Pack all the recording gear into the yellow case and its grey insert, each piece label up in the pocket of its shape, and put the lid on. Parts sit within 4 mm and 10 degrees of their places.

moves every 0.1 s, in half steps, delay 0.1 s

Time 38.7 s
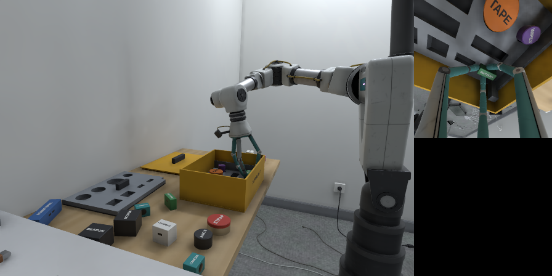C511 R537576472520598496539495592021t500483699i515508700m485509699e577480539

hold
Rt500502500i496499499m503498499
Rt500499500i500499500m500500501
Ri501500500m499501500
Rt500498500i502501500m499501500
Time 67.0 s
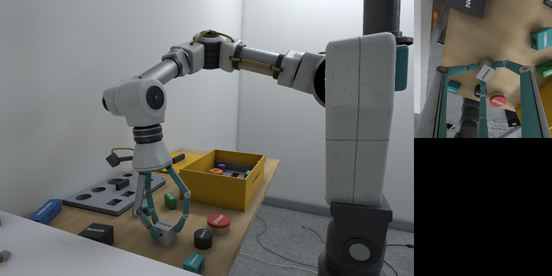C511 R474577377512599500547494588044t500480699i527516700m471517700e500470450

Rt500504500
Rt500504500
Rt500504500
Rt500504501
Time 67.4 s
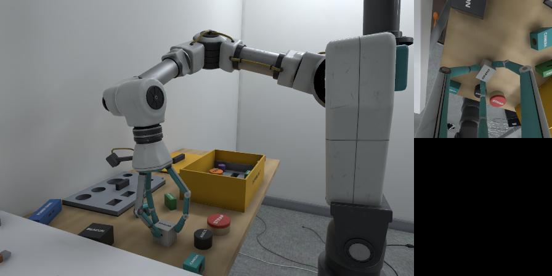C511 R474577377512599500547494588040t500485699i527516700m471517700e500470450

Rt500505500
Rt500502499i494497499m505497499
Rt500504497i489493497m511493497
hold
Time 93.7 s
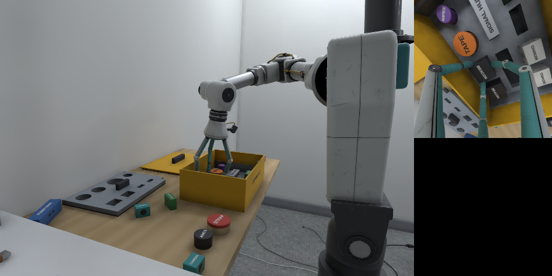C511 R502575458489599506511507401053t500466699i526514699m470518699e577477505

hold
Rt500504499i495498499m505496499
Rt500499500i500500501m500500501
Ri501500500m499500500
Rt500498500i502501500m499501500
Rt500498500i502501499m499501499
Rt500497500i503501500m498501500
R500498496t500497500i507504500m496502500
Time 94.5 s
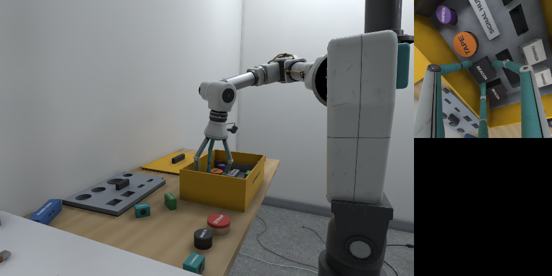C511 R502575458489599506511507401059t500463699i528515699m467520699e577477505

Ri506504500m497501500
Rt500498500m499500500
Ri502502500
R500492498
R500486498
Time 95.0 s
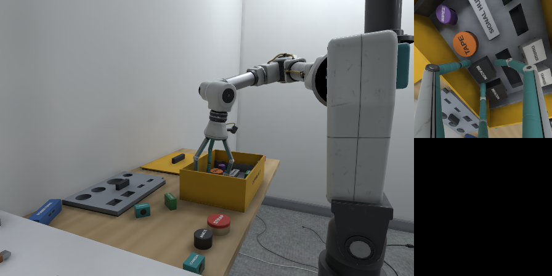C511 R502575458489599506511507401068t500460699i535519699m464521699e577477505

R500464498
R500436496
R497412494e521472496
R489400489e509464493
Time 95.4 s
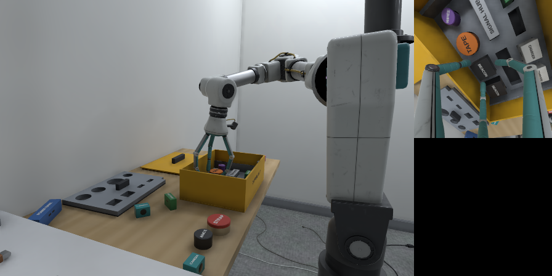C511 R502570458489599506511507401068t500460699i535520699m465521699e578476505

R466410478500498500500t500504500i496498500m504498500e479458490
R438434463500496500500
R411462448500492498500t500504500i496498500m504498500
R390482436502488498500i497498500m503498500
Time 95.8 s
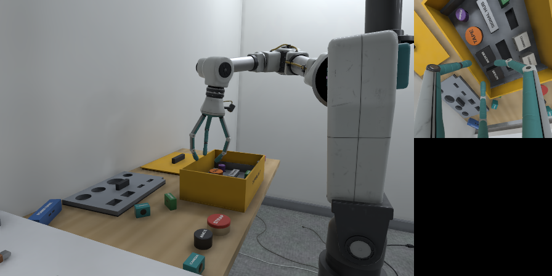C511 R497555455489599506512507401062t500463699i532518699m467519699e575468503

R379494430502482500500t500507499i491495498m508495499
R373496426502478500500t500501500i498499500m501499500e369482449
R373498428502474500500i502501501e375490444
R373498426502470500500t500497501e382496439
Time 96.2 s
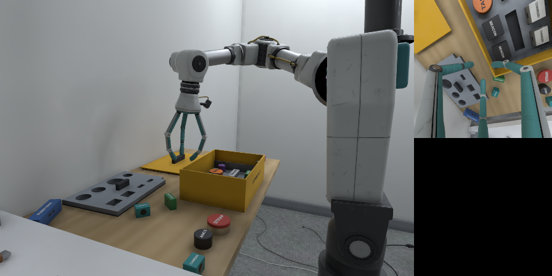C511 R477553444490599506521508403049t500468699i526515698m473516699e550463495

R375502428502468502500e388508435
R375506428502466502500e393518432
R375512428502464502500e397526428
R375520426502464500500
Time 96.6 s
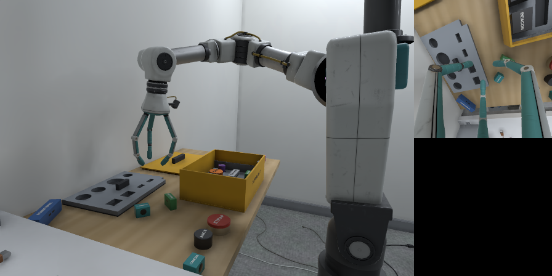C511 R454553432490599505539509408056t500465699i530517700m470517699e529463483

R375528426502466502500
R375532426502470502500
R375534428502472502500
R375532428502476502500
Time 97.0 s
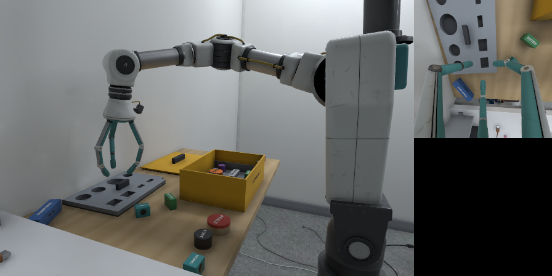C511 R431558419490599504557509419056t500465699i530517700m470517699e510469467

R377530430502480502500
R379528430502486504500
R390524438502490504500
R409522448
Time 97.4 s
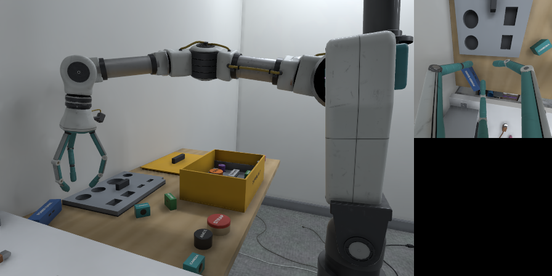C511 R409564407490599503567509427056t500465699i530517700m470517699e496480446

R434516463
R460512476
R481508488
R492506495
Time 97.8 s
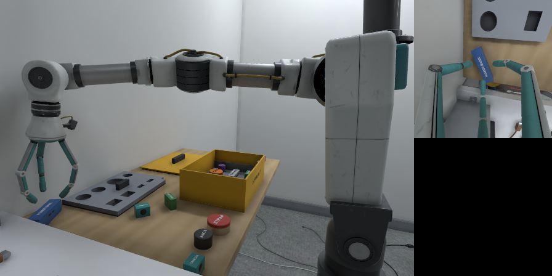C511 R396568399489599503569509428056t500465699i530517700m470517699e489488425

hold
hold
hold
hold
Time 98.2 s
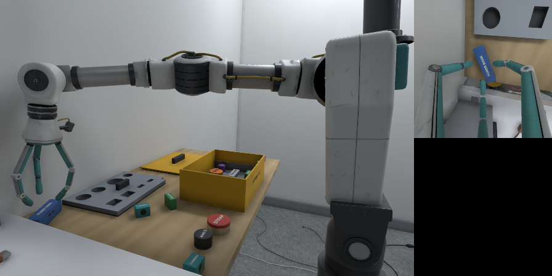C511 R395569398488599503569510428056t500465699i530517700m470517699e489489423

hold
hold
R504498500
R506498501
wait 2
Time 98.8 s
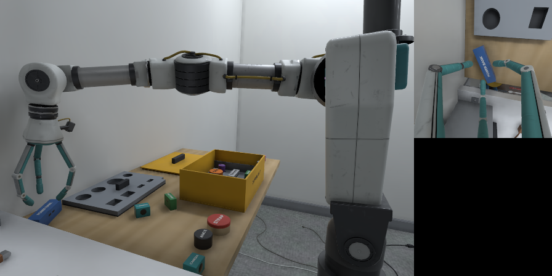C511 R395569399488599503569510428056t500465699i530517700m470517699e489489424

R502498496500498500500
hold
R502500496500500500500
R500506496498504500500
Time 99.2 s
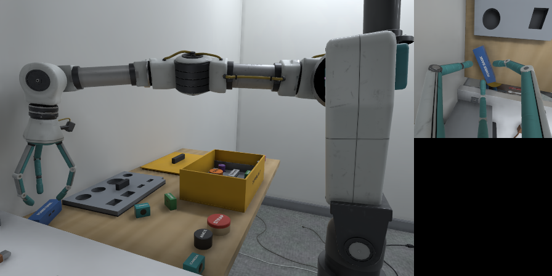C511 R395569399488599503569510429056t500465699i530517700m470517699e489489424

R498514496496510500500
R496528496494516499500
R494538495492520501500
R496538496492518501500
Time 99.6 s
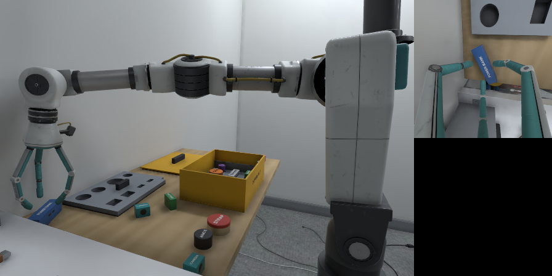C511 R394572398489599501565508424056t500465699i530517700m470517699e489491423

R498532496
R500520496
R502512496t500503500i497498499m502499500
Rt500505500i495497499m504498500
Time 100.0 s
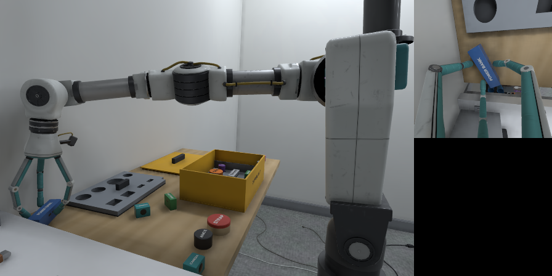C511 R393578398488599498560506420056t500465699i530517700m470517699e488496422

Rt500505500
Rt500505500i496498500m504498500
Rt500505500i496498500m503498500
Rt500505500i500501500m503498500
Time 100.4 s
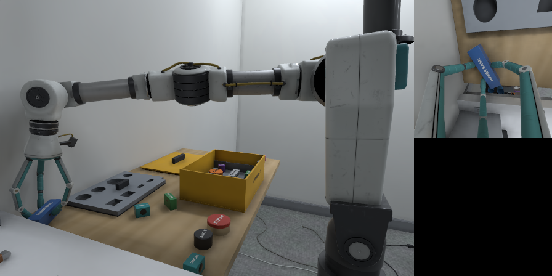C511 R393578398488599499560506420044t500472699i525514699m475515699e488496421

Rt500505500i501501500m503498500
Rt500501500m504498500
Rt500499500
Rm504498500
Rm504498500
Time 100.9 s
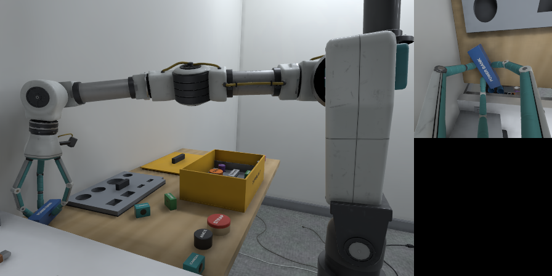C511 R393578398488599499560506420040t500474700i526515699m479512699e488496421

Rm504498500
Rm504498500
Rm505498500
Rm505498500
Rm506497500
Rm506497499
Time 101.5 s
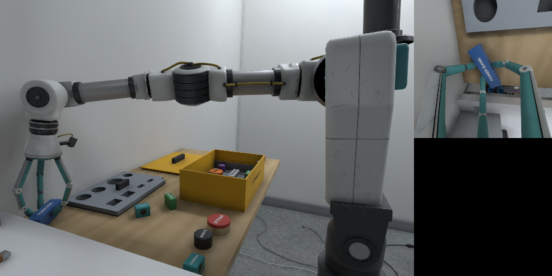C511 R393578398488599499560506420038t500474700i527515699m482509700e488496421

Rm507497499
Ri499500500m507497499
Ri499500500
Ri499500500m507497499
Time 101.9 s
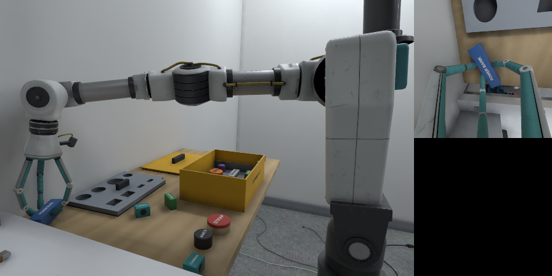C511 R393578398488599499560506420036t500474700i528515700m486507700e488496421

Rm507497499
Ri499500500m507497499
Rm508497499
hold
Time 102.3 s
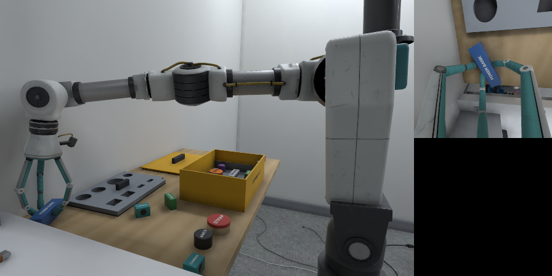C511 R393578398488599499560506420034t500474700i529515700m489504701e488496421

Ri498501500m508497499
Rt500503499i495499499m507498497
Rt500507498i489495498m511496495
Rt500511497i484492496m516493493
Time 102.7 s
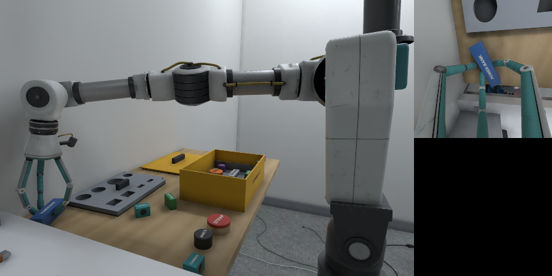C511 R393578398488599499560506420031t500476699i530516700m492502700e488496421

Rt500509498i483492496m516494493
Rt500506499i483492496m517495494
Ri483493496
R504496498t500502499
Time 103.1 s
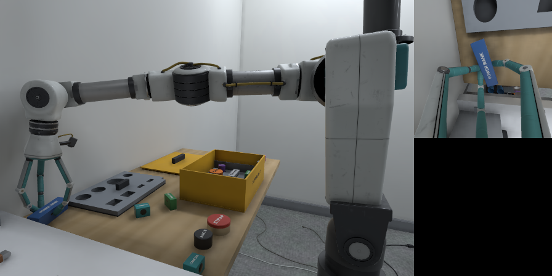C511 R393578398488599499560506420023t500486697i529514700m494496698e488496421

R504488498
R504476498
R510444501500496500500
R520412504500490500500
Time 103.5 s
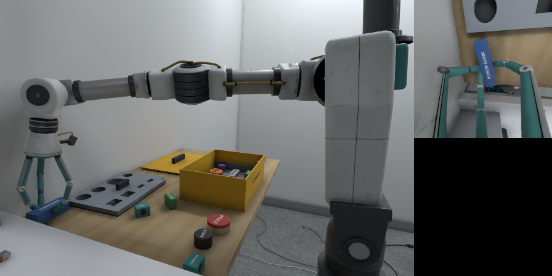C511 R393576398488599499560506420023t500486696i528515700m495494698e489496422

R545380515500472500500
R574368526500452500500
R604384540500434500500t500502500i484491496e553410641
R626412548500422498500
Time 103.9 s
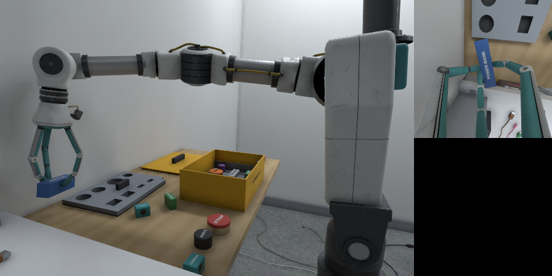C511 R401557401488599497574507433023t500486696i528516700m495494698e492483435

R635450551500416498500
R639476552498414496500
R637490549498414496500
R637496549500414496500
